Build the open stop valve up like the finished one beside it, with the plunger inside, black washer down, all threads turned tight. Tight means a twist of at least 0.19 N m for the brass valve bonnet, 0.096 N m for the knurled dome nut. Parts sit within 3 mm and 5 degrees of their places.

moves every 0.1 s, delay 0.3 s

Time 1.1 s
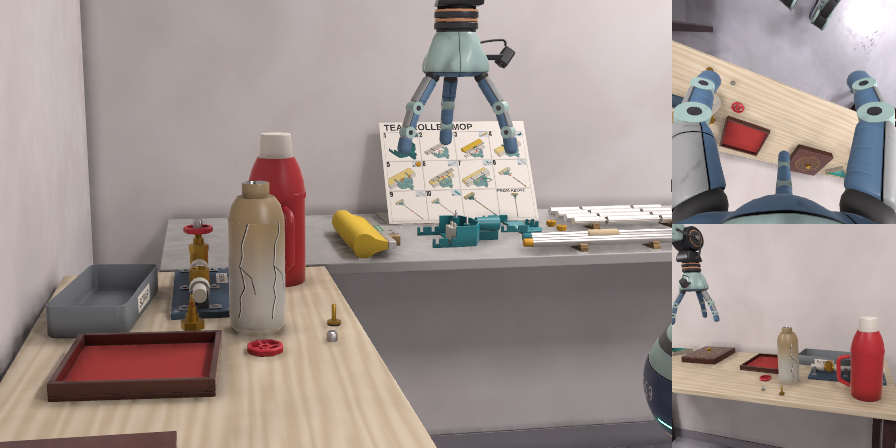C511 R540531562500600500501500400142t500418647i571541647m429541647e625454562

hold
B502498500
B506494501
B512489501
B518483502
B524477503
B529473503
B533470503
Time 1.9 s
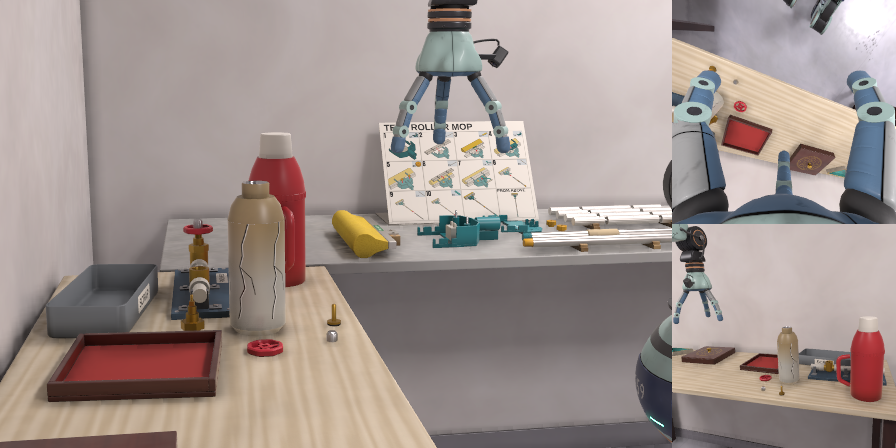C511 R535531565500600500501500400142t500418647i571541647m429541647e621454566

B535468504
B537465504
B537465504
B537465504
B536467504
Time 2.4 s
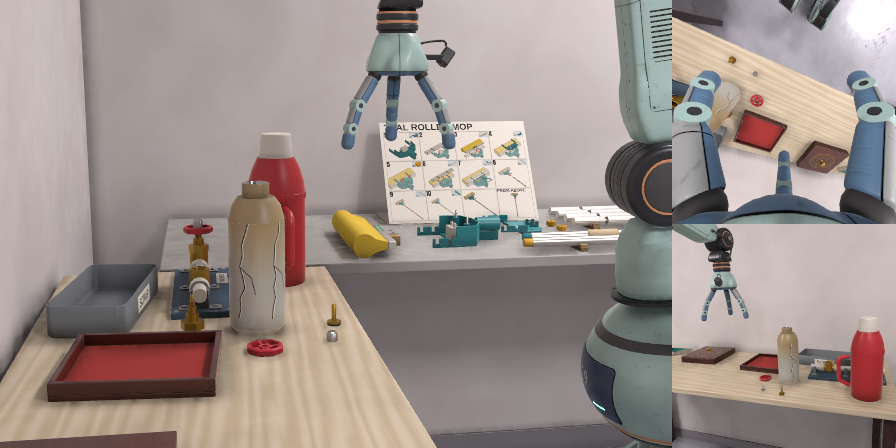C511 R516531581500600500503500400142t500418647i571541647m429541647e602454583

B534468503
B531471503
B526475503
B521480502
B516485502
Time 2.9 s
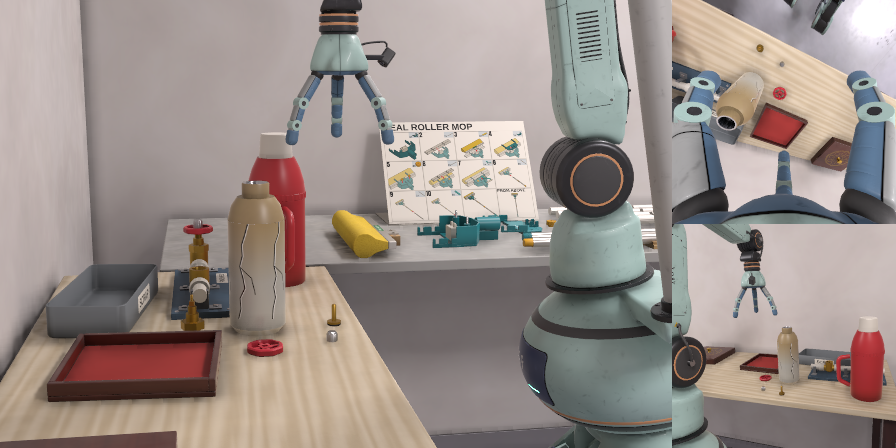C511 R495531599500600500504500400142t500418647i571541647m429541647e582454600

B510491501
hold
hold
hold
hold
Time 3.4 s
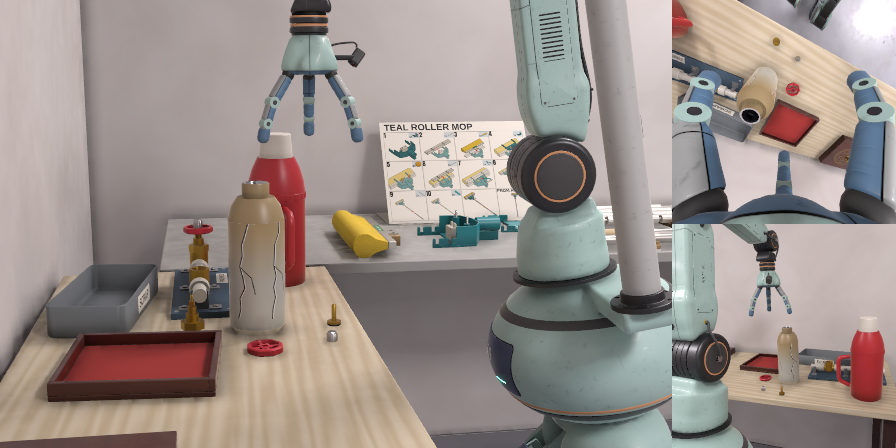C511 R489531604500600500505500400142t500418647i571541647m429541647e575454607

hold
hold
hold
R503502499500507500500t500505500i495497500m505497500
R505505499500514500500t500512500i490494500m510494500
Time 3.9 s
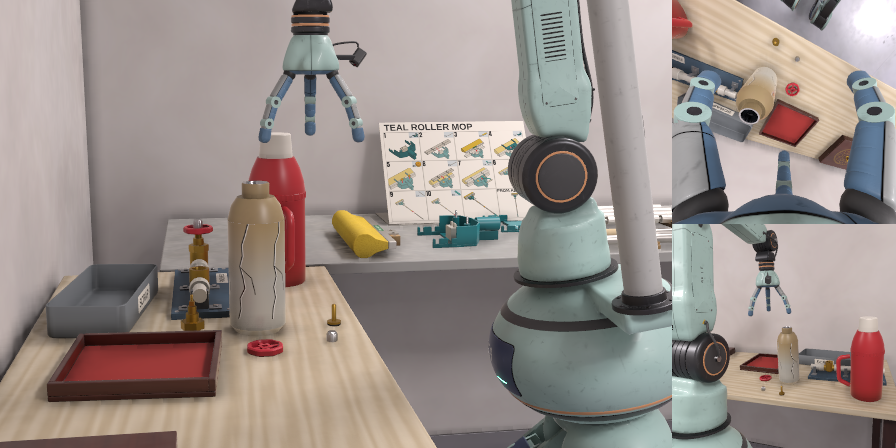C511 R489531603500600500505500400142t500418647i571541647m429541647e575454607

R509509498500517500500t500511500i490494500m510494500
R512513498500518500500t500509499i491495499m509495499
R515517498500518500500t500506500i491495500m509495500
R516521498500517500500t500505500i490495500m510495500
R517525499500517500500t500506500i490494500m510494500
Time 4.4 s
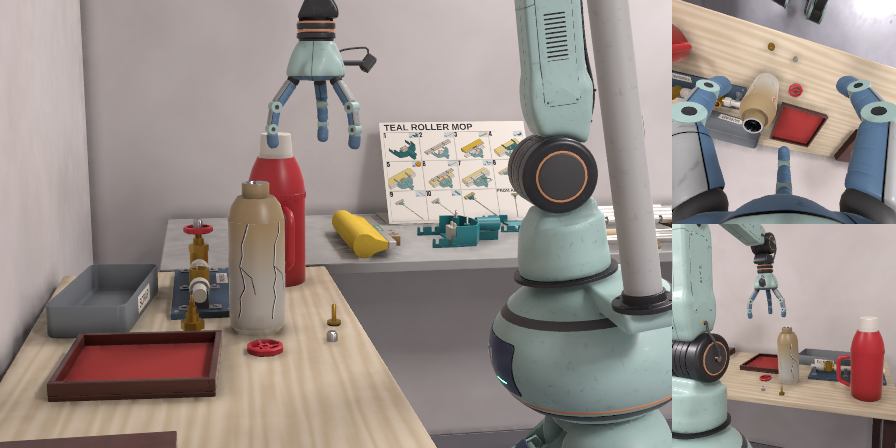C511 R493535603500600500481500402121t500431647i559534647m441534647e578454607

R517529501500517500500t500507500i490494500m510494500
R514531503500517500500t500508500i490494500m510494500
R511532504500517500500t500508500i490494500m510494500
R508533506500516500500t500508500i490494500m510494500
R506533507500516499500t500509500i490494500m510494500
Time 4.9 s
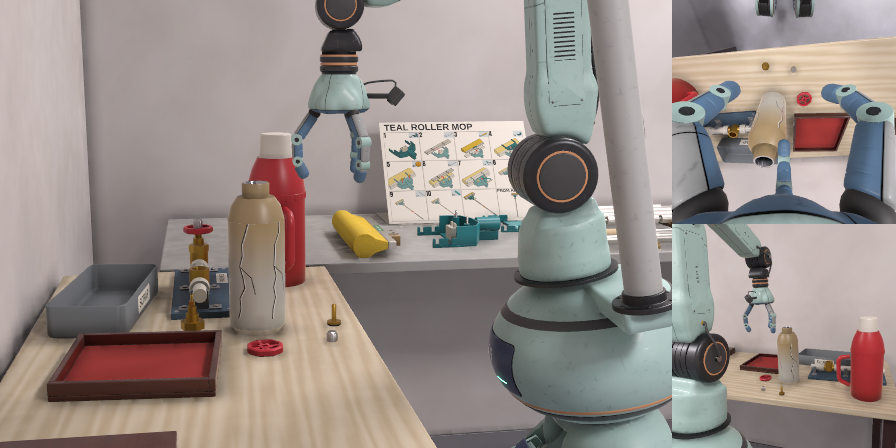C511 R501549603500600500450500413092t500441647i545526647m455526647e582454607

R503533509500517500500t500509500i489494500m511494500
R500533511500517500500t500511500i489494500m511494500
R496533512500517500500t500512500i489494500m511494500
R493532513500517500500t500512500i489494500m511494500
R492530513500517500500t500512500i493496500m507496500
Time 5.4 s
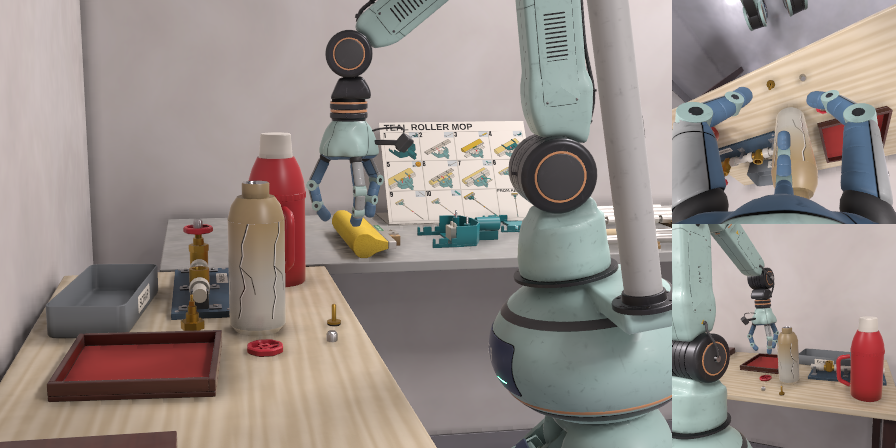C511 R504569608500600500423500436055t500457647i528516647m472516647e574454606

R491528513501517501500t500513500i495497500m505497500
R490526512501517501500t500513500i496498500m504498500
R490522510500517500500t500503499i494496498m506496498
R492518508500517500500t500512494i482489490m518489490
R494515506500516500500t500505499i495497498m505497498
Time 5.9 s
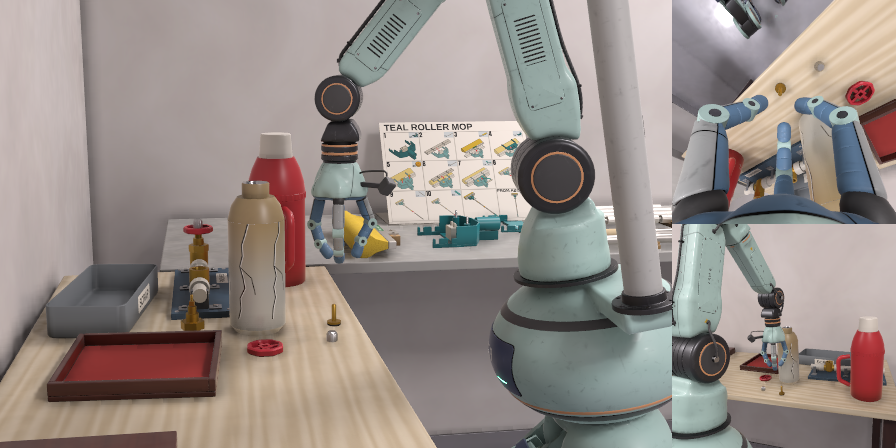C511 R499584614500600500408500461029t500475647i518511647m482511647e558457607

R497511503500513501500t500512496i489494494m511494494
R499507502500510501500t500515493i486492490m514492490
Rt500496502i509505504m491505504
R500501500500502500500t500491505m489508506
hold
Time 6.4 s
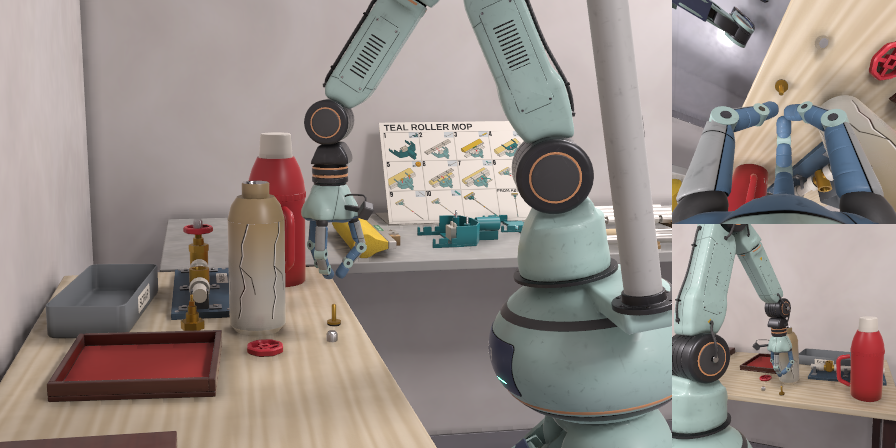C511 R496591617500600500401500487000t500489642i506502641m494502641e550460609

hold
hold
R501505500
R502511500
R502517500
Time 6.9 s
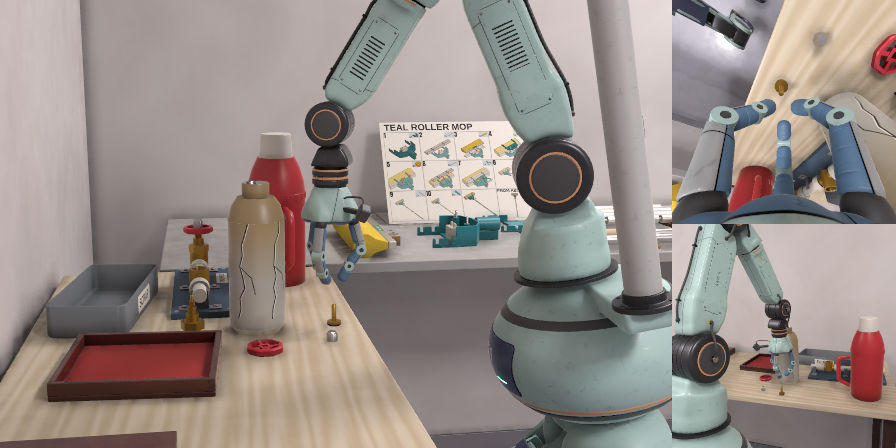C511 R496592617500600500401500489022t500480647i516509646m484510647e549460609

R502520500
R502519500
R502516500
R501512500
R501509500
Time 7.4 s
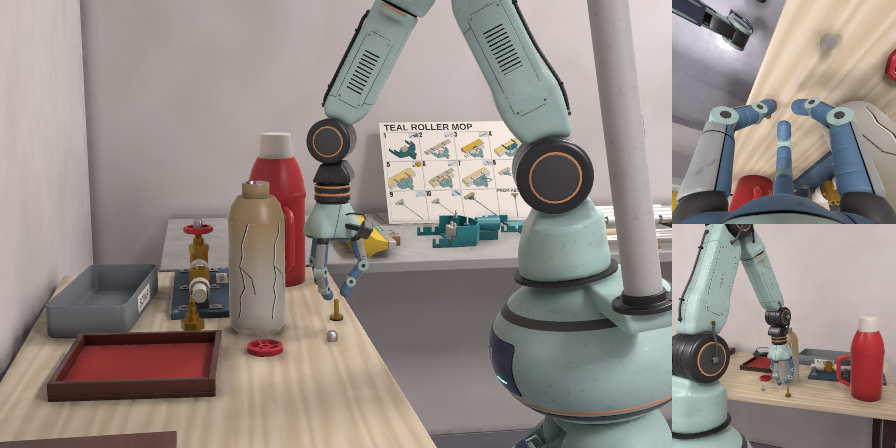C511 R498601617500600500401500489022t500480647i516509646m483510647e543464610

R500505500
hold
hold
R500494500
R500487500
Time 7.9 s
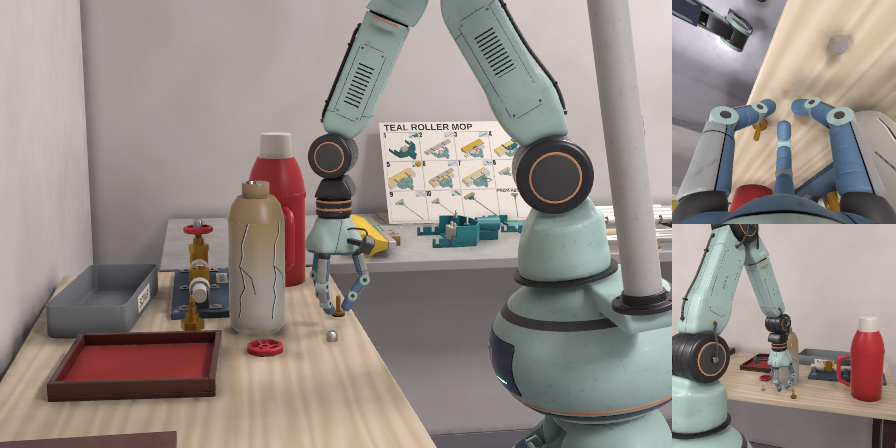C511 R498604617500600500401500489022t500480647i516509646m483510647e539465610

R500477500
R501471504
R503472517
R504479530
R504492531
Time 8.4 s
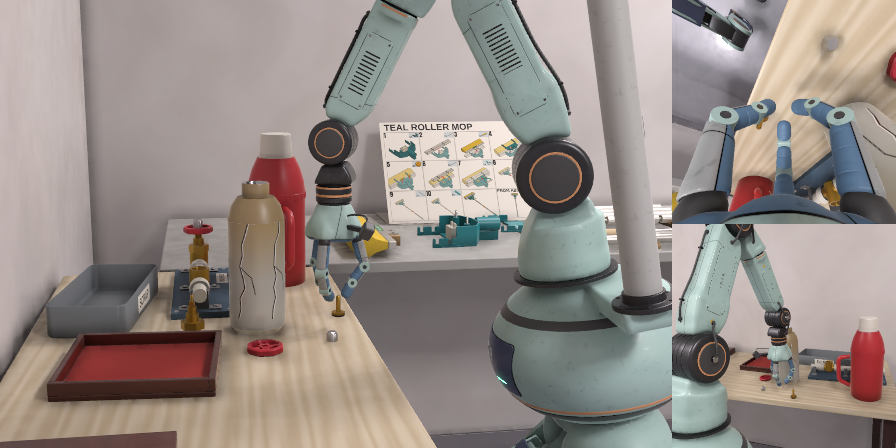C511 R498594619500600500401500489022t500480647i516509646m483510647e547461609

R503504524
R502510513
R501509505
R501506501
R500502500
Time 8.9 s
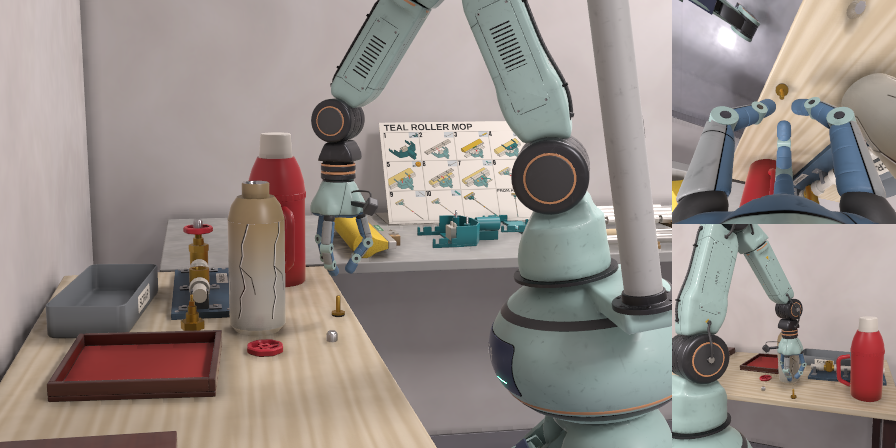C511 R500593631500600499401500489022t500480647i516509646m483510647e550461612

hold
hold
hold
R500507500
R499515500
R499519500
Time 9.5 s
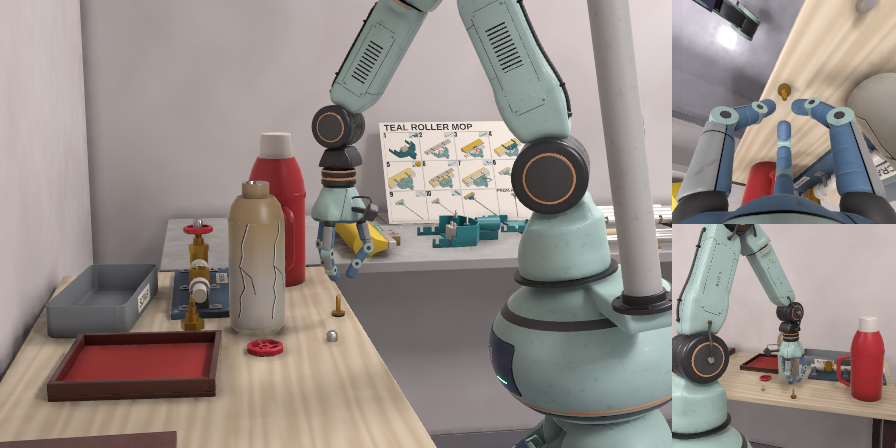C511 R500594631500600500401500489022t500480647i516509646m483510647e548461613

R500520500
R500516500
R500511500
R500506500
hold
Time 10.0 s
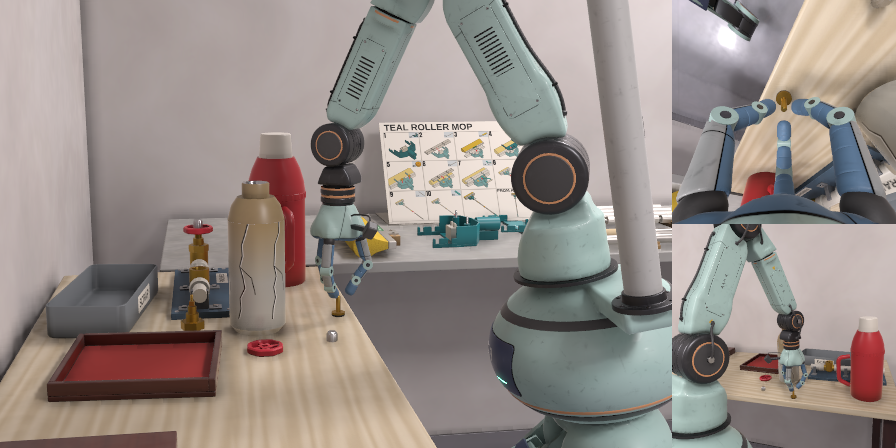C511 R500603631500600500401500489022t500480647i516509646m483510647e540465615

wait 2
Rt500505500i496498500m504497500
hold
Rt500505500i496498500m505497500
Rt500505500i496498500m505497500
Rt500505500i496498500m505497500
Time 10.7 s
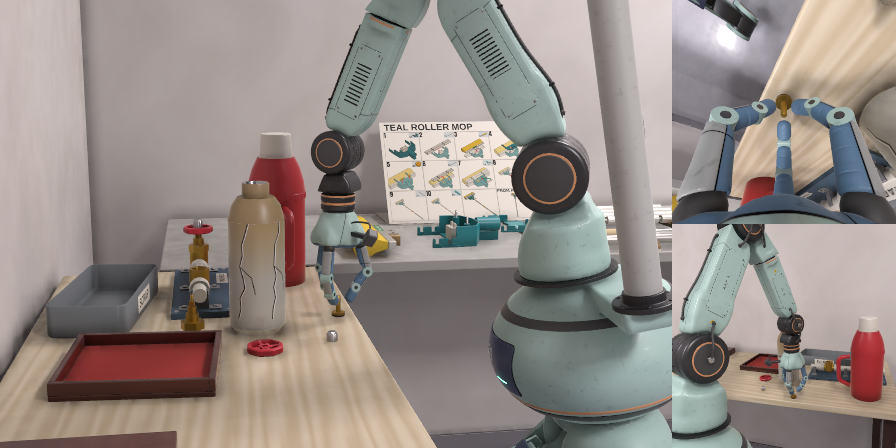C511 R500604631500600500401500489016t500484647i514508646m486508647e539466615

Rt500505500i496498500m505497500
Rt500505500i496498500m505497500
Rt500501500i499500500m502499499
Rt500504498i495497497m506497496
Rt500505496i493496495m508495494
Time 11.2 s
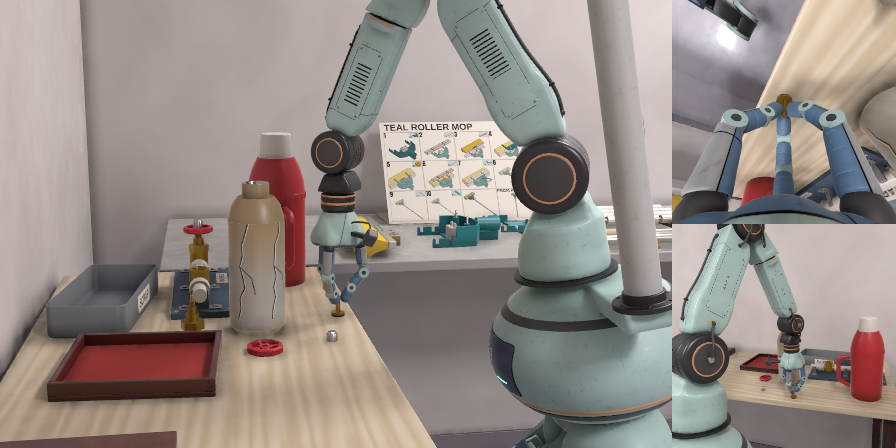C511 R500604631500600500401500489005t500490647i510506647m491505648e539466615

R500499500
R500495500m507496496
R500490500
R500484500i494497497
R500479500
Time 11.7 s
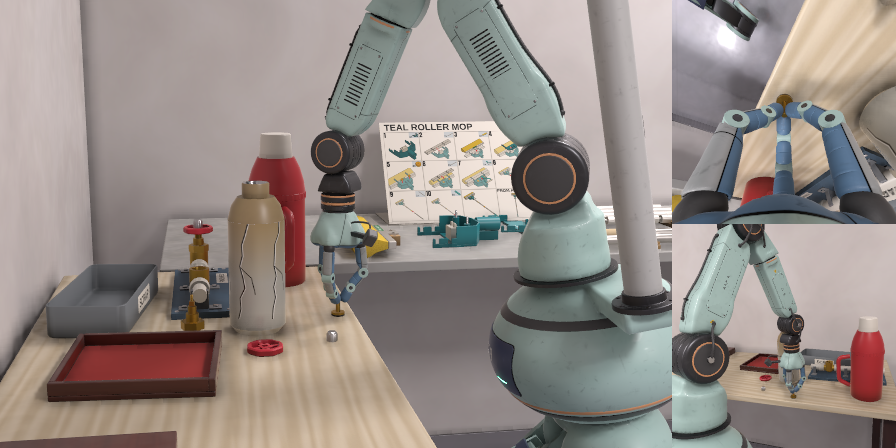C511 R500603631500600500401500489004t500490646i509505646m492504646e540465615

R500475500
R500476501
R500481501
R499489500
hold
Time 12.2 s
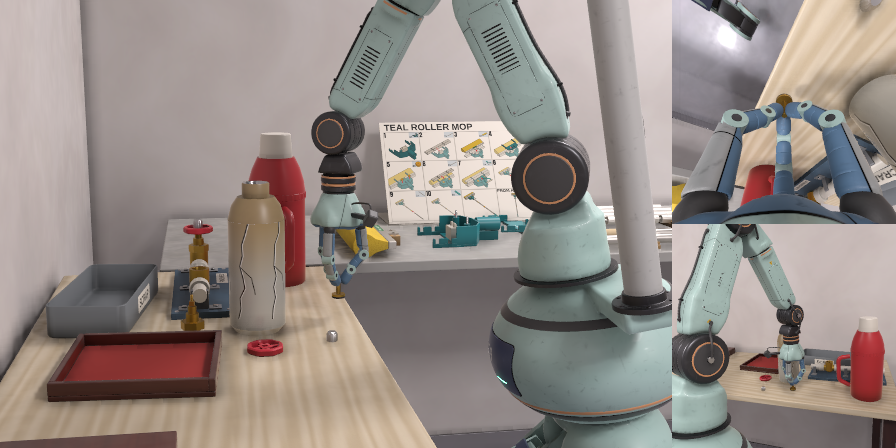C511 R500592631500600500401500489004t500490646i509505646m492504646e550461612

hold
hold
R500493501500504500500
R499485502500508500500
R495476507500509500500
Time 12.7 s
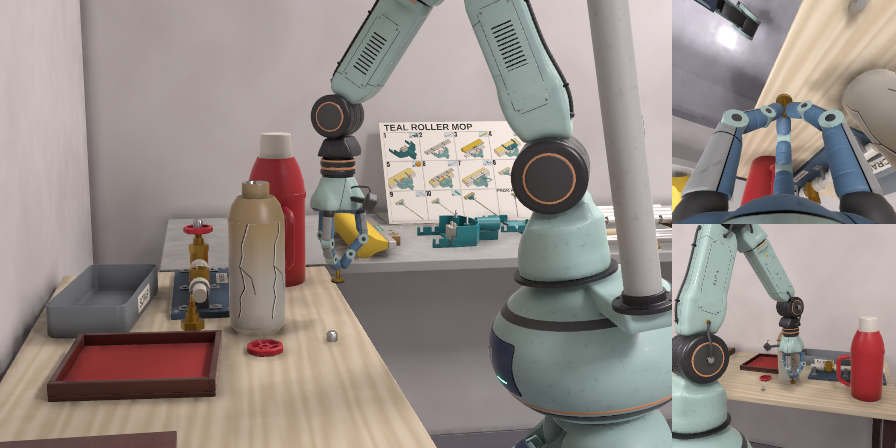C511 R500589631500600500401500489004t500490646i509505646m492504646e552460612

R490469514500509500500
R481467522500509499500
R473469528500509499500
R465474530501510500500
R461479528501510500500
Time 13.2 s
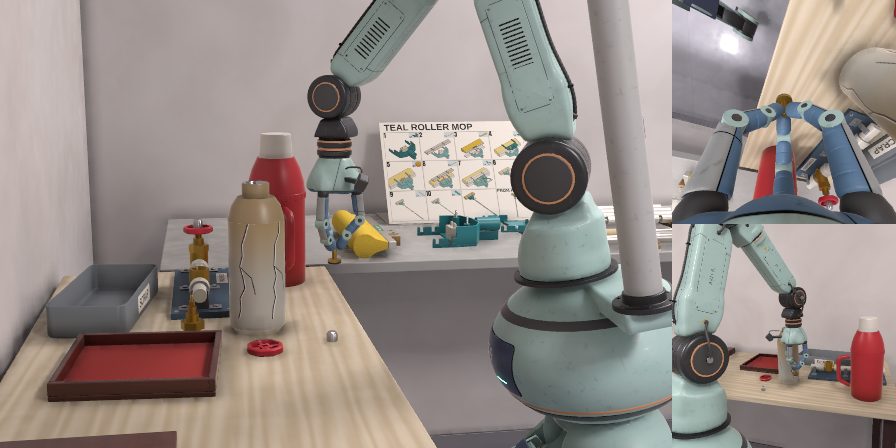C511 R495576637500600499400500505004t500490646i509505646m492504646e557458611

R456484525500509500500
R453488521500509500500
R451491514500509501500
R449494508501509501500
R447499502501509501500
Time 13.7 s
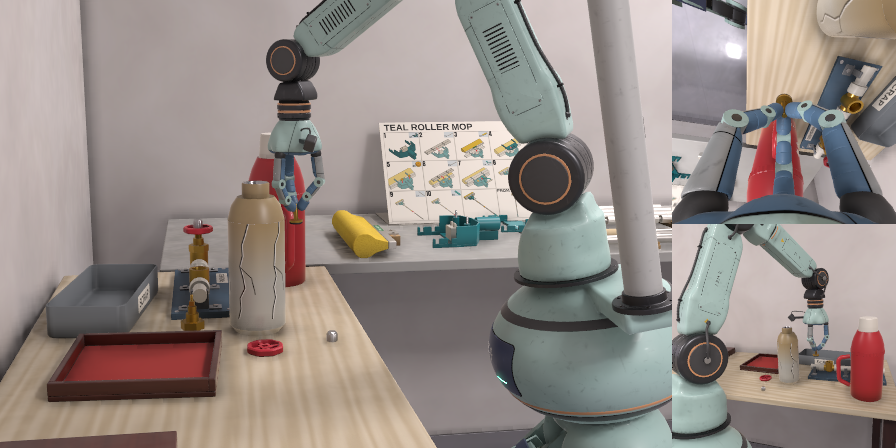C511 R475565650501600499402501521004t500490646i509505646m492504646e543464618

R447505497500509501500
R452515492500509501500
R459524489500509501500
R472528490500509501500
R485529493500509501500
